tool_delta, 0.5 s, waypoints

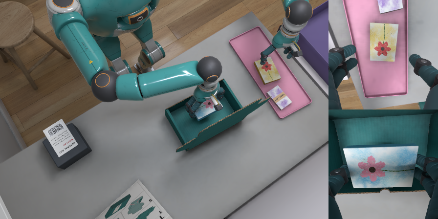R 157 1025 330, 8 99 -15, -87 0 -49, 95, tips 0 -59 145, 12 54 146, -12 53 147. L 422 1013 513, 5 99 -13, -94 0 -33, 83, tips 0 51 145, 12 -50 146, -12 -50 146. Base. Camera 1948, 1 96 29, 100 -1 0

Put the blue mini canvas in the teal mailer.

R496491572500487499485t500514501i500489500m500489500 L500500502500500500501t500501500i500500500m500500500 B500500500
